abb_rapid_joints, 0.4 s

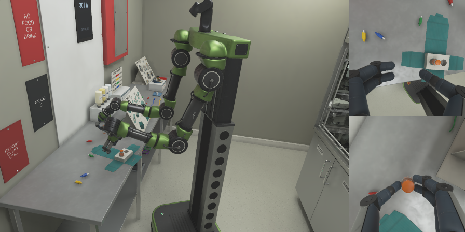R joints 13 4 97 0 -57 150, 564 -376 928, 6 -34 -94, -99 -17 0, 23, tips 0 -19 145, 12 20 147, -12 20 146. L joints -9 13 99 52 -110 75, 535 33 1008, 22 -27 -94, -61 -79 9, 45, tips 0 32 129, 12 -30 131, -12 -30 131. Torso joints 735. Base. Camera 578 1271 1780, -28 -87 -41, -96 28 7
T_ROB_R: MoveAbsJ [12.8,4.2,97.4,0.2,-57.4,149.8], vmax, fine, tool0;
T_ROB_R: g_MoveTo 22.5;
T_ROB_R: Set_thumb [0.0,-19.4,144.8];
T_ROB_R: Set_index [11.5,20.2,146.5];
T_ROB_R: Set_middle [-11.5,20.2,146.1];
T_ROB_L: MoveAbsJ [-9.0,12.9,98.9,52.4,-110.2,75.0], vmax, fine, tool0;
T_ROB_L: g_MoveTo 44.6;
T_ROB_L: Set_thumb [0.0,31.6,129.4];
T_ROB_L: Set_index [11.5,-30.1,130.5];
T_ROB_L: Set_middle [-11.5,-30.1,130.5];
Set_torso [735.2];
Set_base [0.0,0.0,0.0];

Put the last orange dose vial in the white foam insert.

T_ROB_R: MoveAbsJ [8.3,-6.6,110.8,17.6,-64.1,126.0], vmax, fine, tool0;
T_ROB_R: g_MoveTo 7.9;
T_ROB_R: Set_thumb [0.0,-11.6,142.6];
T_ROB_R: Set_index [11.5,13.6,144.8];
T_ROB_R: Set_middle [-11.5,14.7,144.6];
T_ROB_L: MoveAbsJ [-9.0,12.9,98.8,52.4,-110.2,74.9], vmax, fine, tool0;
T_ROB_L: g_MoveTo 45.0;
T_ROB_L: Set_thumb [0.0,31.6,129.3];
T_ROB_L: Set_index [11.5,-30.2,130.4];
T_ROB_L: Set_middle [-11.5,-30.2,130.4];
Set_base [0.1,0.1,0.0];
